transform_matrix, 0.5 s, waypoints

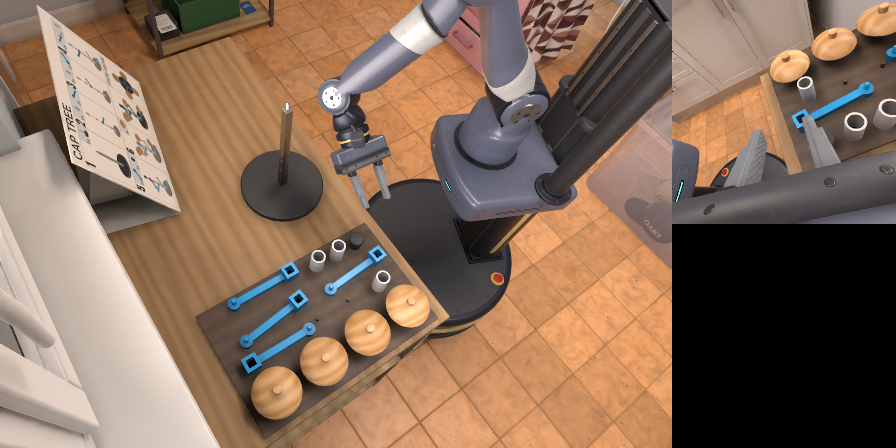R 400 152 155, -28 74 -61, 96 27 -10, 41. Base. Camera 707 644 1005, -21 -45 -87, -97 20 13
matrix: -0.094 0.957 -0.276 0.400 0.608 0.274 0.745 0.152 0.788 -0.098 -0.608 0.155; gripper: 0.041
base: 0.000 0.000 0.000

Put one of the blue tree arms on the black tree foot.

matrix: -0.307 0.899 -0.312 0.401 0.646 0.438 0.625 0.205 0.699 -0.010 -0.715 0.119
